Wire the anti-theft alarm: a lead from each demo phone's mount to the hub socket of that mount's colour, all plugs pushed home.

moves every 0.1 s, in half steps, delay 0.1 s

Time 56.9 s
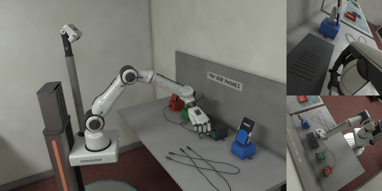C523 R588717591514599506533500406000t525553654i527577656m509564589r485561579l469559572e473608593

R490496497
R490494497
R494490499
R500492502
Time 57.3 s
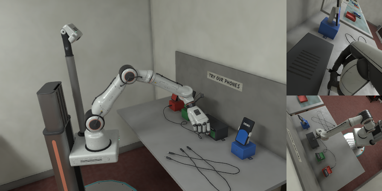C523 R587716591515599506533500406000t525553654i527577656m509564589r485561579l469559572e471607592

R504496503
R506500501
R506498501
hold
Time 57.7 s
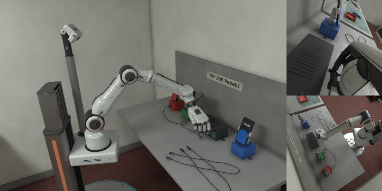C523 R588716591514599505533500406000t525553654i527577656m509564589r485561579l469559572e472608593

hold
hold
R496498499
R490498497
R490502501
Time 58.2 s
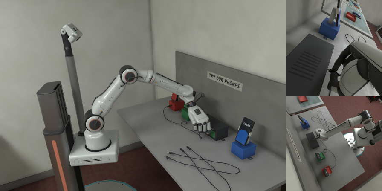C523 R587716591515599506533500406000t525553654i527577656m509564589r485561579l469559572e472607593

R493504505
R497502506
R502500502
R506498503
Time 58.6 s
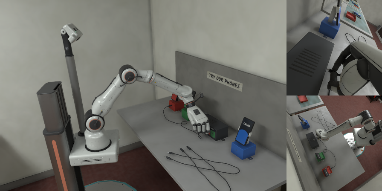C523 R586716592514599505533500406000t525553654i527577656m509564589r485561579l469559572e472607593

R506498503
hold
hold
hold
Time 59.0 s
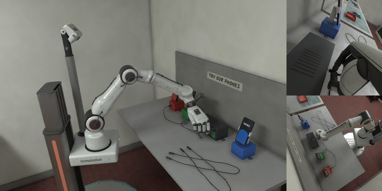C523 R587716592514599505533500406000t525553654i527577656m509564589r485561579l469559572e472608593

R496498499
R492496497
R490490497
R494482499
R500486502
